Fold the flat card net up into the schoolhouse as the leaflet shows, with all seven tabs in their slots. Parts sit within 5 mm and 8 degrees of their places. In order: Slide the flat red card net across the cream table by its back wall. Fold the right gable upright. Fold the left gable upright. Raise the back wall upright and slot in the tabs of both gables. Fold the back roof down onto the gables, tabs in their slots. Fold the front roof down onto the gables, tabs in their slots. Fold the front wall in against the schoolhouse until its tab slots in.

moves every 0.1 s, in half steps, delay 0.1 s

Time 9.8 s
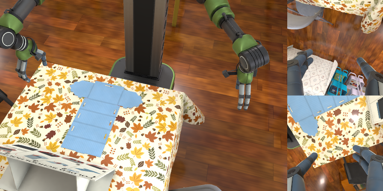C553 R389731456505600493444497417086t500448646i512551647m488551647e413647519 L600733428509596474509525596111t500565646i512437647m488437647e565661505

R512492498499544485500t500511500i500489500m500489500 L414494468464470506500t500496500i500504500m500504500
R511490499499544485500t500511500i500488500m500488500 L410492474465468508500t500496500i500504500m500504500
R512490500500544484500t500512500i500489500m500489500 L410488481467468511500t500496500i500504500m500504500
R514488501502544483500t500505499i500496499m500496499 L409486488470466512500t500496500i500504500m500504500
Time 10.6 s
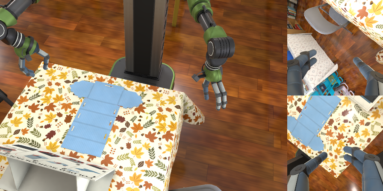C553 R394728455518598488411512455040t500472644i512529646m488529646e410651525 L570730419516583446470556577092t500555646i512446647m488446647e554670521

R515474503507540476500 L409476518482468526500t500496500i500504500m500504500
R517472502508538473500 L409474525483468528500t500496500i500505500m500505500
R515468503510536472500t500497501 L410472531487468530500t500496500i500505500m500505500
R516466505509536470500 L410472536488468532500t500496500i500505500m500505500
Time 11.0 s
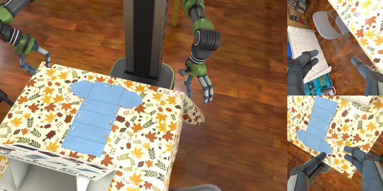C553 R397724455530595487406526477044t500469645i512530646m488530646e409653528 L555726422515579441448557563082t500550646i512451647m488451647e550672529

R516464505510534469500 L410470540491468534500t500496500i500505500m500505500
R517462506510534469500 L411470546494470535500t500496500i500505500m500505500
R517456506511532466500 L414468552500472537500t500496500i500505500m500505500
R518454508513530465500 L414468556502472538500t500495500i500505500m500505500
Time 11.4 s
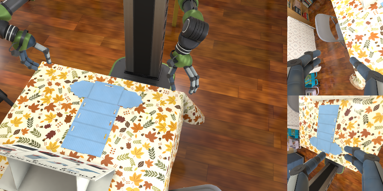C553 R400718455543589486410543498046t500468646i512531646m488531646e408655531 L539721429511579440427548549072t500546646i512456647m488456647e548674539

R516450509512526464500 L416466560505474538500t500495500i500505500m500505500
R514446508511526462500 L417466564505474538500t500495500i500505500m500505500
R509456509510520469500 L418464568508476539500t500495500i500505500m500505500
R507472508 L420462571512478539500t500495500i500505500m500505500
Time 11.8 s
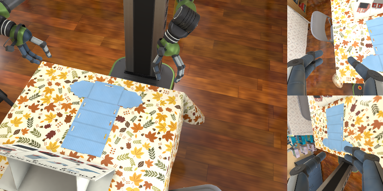C553 R402709456558580484422560516046t500468646i512531646m488531646e408657535 L525715438504582443412530537061t500540646i512462647m488462647e548675548

L422460575515480540500t500495500i500505500m500505500
L423458576517482539500t500495500i500505500m500505500
R503498501499500498500 L439466563513486532500t500495500i500505500m500505500
L465478540509492520500t500495500i500505500m500505500
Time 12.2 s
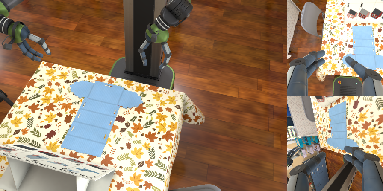C553 R403707457562577484426564520046t500468646i512531646m488531646e407657536 L511709451492586450404507528049t500534646i512468647m488468647e549675557

Lt500494500i500505500m500505500
Lt500494500i500505500m500505500
Lt500494500i500505500m500505500
Lt500494500i500505500m500505500
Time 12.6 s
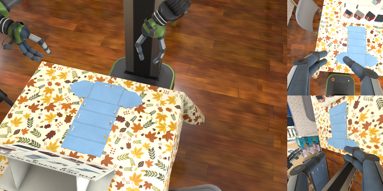C553 R403707456562576484426565519046t500468646i512531646m488531646e407657536 L508707454487587452403500525037t500527646i512473647m488473647e550675560

Lt500494500i500505500m500505500
Lt500494500i500505500m500505500
R502498504 Lt500494500i500505500m500505500
R505498504 L505498504t500494500i500505500m500505500
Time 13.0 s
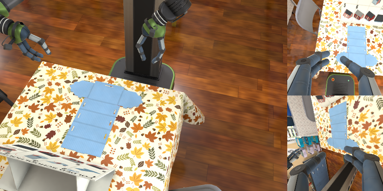C553 R403707456562576484426565519046t500468646i512531646m488531646e407657536 L508707454487587452403500525024t500520646i512479647m488479647e550675560

Lt500494500i500505500m500505500
Lt500494500i500505500m500505500
Lt500494500i500506500m500506500
L501500502t500494500i500506500m500506500
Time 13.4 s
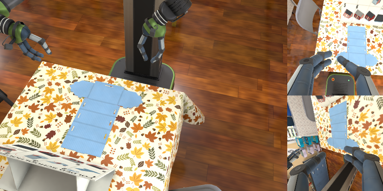C553 R403707457562576484426565519046t500468646i512531646m488531646e408657536 L508707454487587452403500525011t500513646i512485647m488485647e550675560

Lt500494500i500506500m500506500
Lt500495500i500506500m500506500 B500501500
Li500506500m500506500 B501508500
Lt500498499i500502499m500502499 B501521500
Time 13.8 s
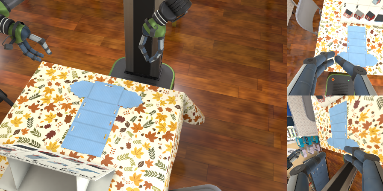C553 R404707457563576484426565519046t500468646i512531646m488531646e408657536 L508707454487587452403500525000t500506646i512492647m488492647e550675560

Lt500491496i500507497m500507497 B502535500
Lt500485491i500512494m500512494 B503547501
R515494499 Lt500477485i500519490m500519490 B503555501
Lt500484491i500513494m500513494 B503559501
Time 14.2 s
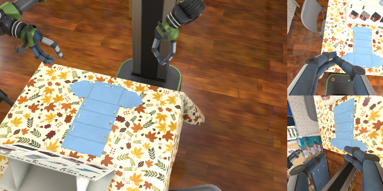C553 R419707451563576484426565519046t500468646i512531646m488531646e421658532 L524707449488587452403500525000t500502643i512496645m488496645e563675556

Lt500492496i500507497m500507497 B504558501
Lt500499500i500501500m500501500 B504554501
Lt500502501i500498501m500498501 B503547500
B502537500
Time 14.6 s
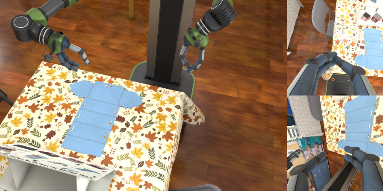C553 R444707443562577484426564519046t500468646i512531646m488531646e445657524 L549707441487587452403500525000t500502644i512496646m488496646e587675548

B501525500
B500511501
hold
hold
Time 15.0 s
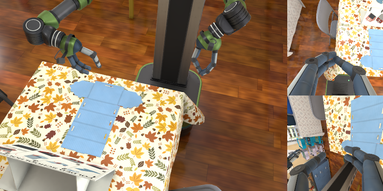C553 R453707440562577484426564519046t500468646i512531646m488531646e456657520 L558707438487587452403499525000t500503644i512495646m488495646e598675545

hold
hold
hold
hold
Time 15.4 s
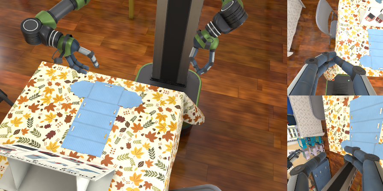C553 R451707441563576484426565519046t500468646i512531646m488531646e455657520 L556707439488587452403500525000t500503644i512495646m488495646e598675545

hold
hold
hold
hold
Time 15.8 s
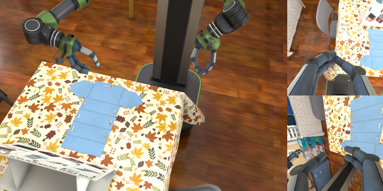C553 R452707441562576484426564519046t500468646i512531646m488531646e456657520 L557707439487587452403500525000t500503644i512495646m488495646e598675545

R501502502 L501504502
R503512501e498512496 L503512501e499514498
R504524503e499524498 L503524501i500501500m500501500e499526498
R504536503e499540498 L503538501e498542496
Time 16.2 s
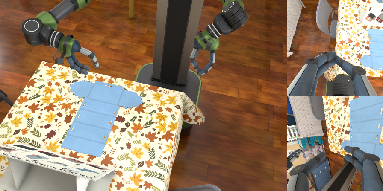C553 R452708441562576484426565519046t500468646i512531646m488531646e456658520 L557709439488587452403500525000t500503644i512495646m488495646e598675545

R501546502e499546498 L501548502e499548498
R501558502e497548495 L501560502e500552500
R501564502e497548495 L501562502e500552500
R501560502e497548495 L501560502e500552500
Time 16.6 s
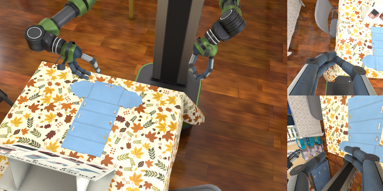C553 R452717441563576484426565519046t500468646i512531646m488531646e456665520 L557717439488587452403500525000t500503644i512495646m488495646e598682545

R501554502e498550496 L501554502e499554498
R501552502e499552498 L501552502t500499500i500501499m500501499e499554498
R504550503e499554498 L503550501e499554498
R504550503e499552498 L503552501e499554498
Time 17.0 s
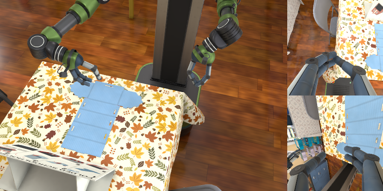C553 R452726441563576484426565519046t500468646i512531646m488531646e455673520 L557727439488587452403500525000t500503644i512495646m488495646e598691545

R503548501e499552498 L503550501e499554498
R501552502e499552498 L501552502e499554498
R501554502e498552496 L501554502e499554498
R501552502e499552498 L501552502e499554498
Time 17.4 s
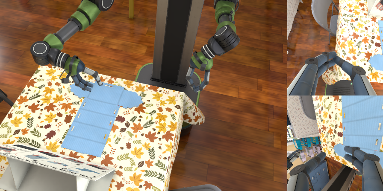C553 R452735441563576484426565519046t500468646i512531646m488531646e455682520 L557736439488587452403500525000t500503644i512495646m488495646e598700545

R501552502e499552498 L501552502e499554498
R501552502e499552498 L501552502e499554498
R502552504e499552498 L501552502e499554498
R501550502e499552498 L501552502e499554498
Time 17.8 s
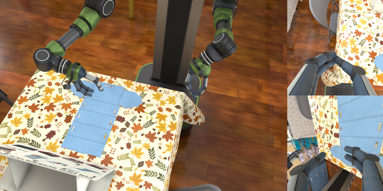C553 R452744441563576484426565519046t500468646i512531646m488531646e455691520 L557745439488587452403500525000t500503644i512495646m488495646e598709545

R501550502e499552498 L501552502e499554498
R501550502e499552498 L501552502e499554498
R503550501e499552498 L503552501e499554498
R503550501e499552498 L503550501e499554498
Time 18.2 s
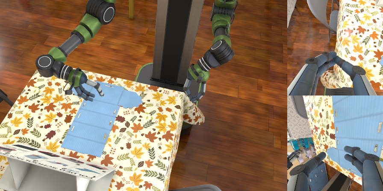C553 R452753441562576484426565519046t500468646i512531646m488531646e455700520 L557753439488587452403500525000t500503644i512495646m488495646e598718545

R503548501e499554498 L503548501e499554498
R501542502e500554500 L501542502e500554496
R501532502e501546502 L501532502e500546496
R502518504e500530500 L501520502e500530496
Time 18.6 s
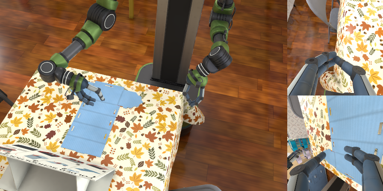C553 R452761441562576484426565519046t500468646i512531646m488531646e455709520 L557761439488587452403500525000t500503644i512495646m488495646e598727545

L501508502
hold
R501500502
hold
hold
